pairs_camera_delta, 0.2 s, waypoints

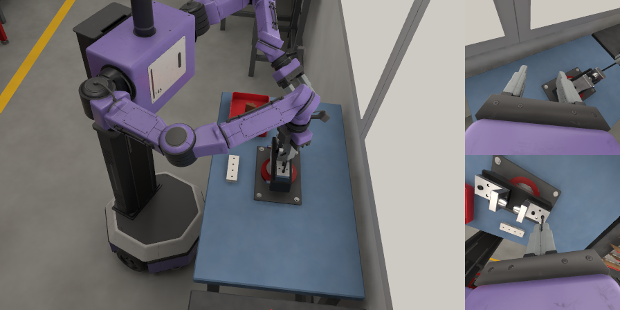R 168 -3 1214, -7 65 76, 53 67 -52, 4. L 241 -196 1360, 57 81 12, -66 55 -52, 60. Base. Camera 1980, 7 -64 -76

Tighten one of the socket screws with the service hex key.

R: position x=+0 y=+2 z=+2 rotation rx=-0.9 ry=+7.8 rz=+9.3 grip=-4 | L: position x=+0 y=+0 z=+0 | base forward=+0 left=+0 turn_left=+0.0
